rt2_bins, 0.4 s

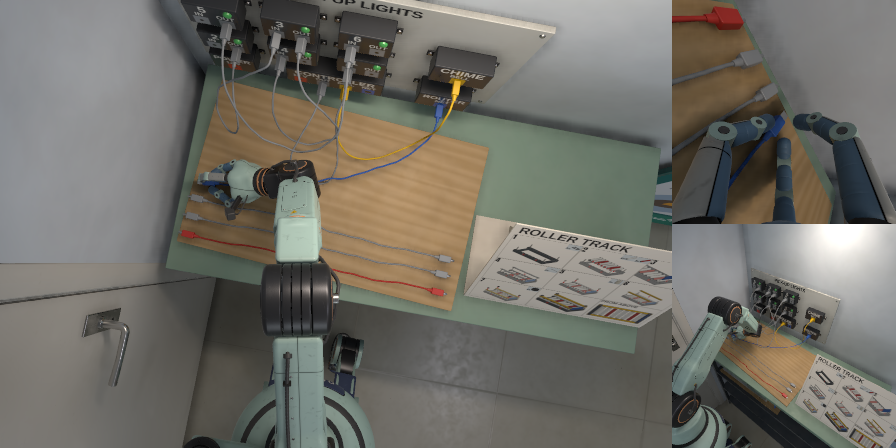R 486 315 898, -4 84 -55, 85 32 43, 26, tips 0 -21 147, 18 10 146, -18 11 147. Base. Camera 347 27 2015, 8 -1 -100, 17 -98 2

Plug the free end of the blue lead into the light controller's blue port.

0 128 132 120 128 127 128 208 128 128 128 128 128 128 128 128 128 128 128 128
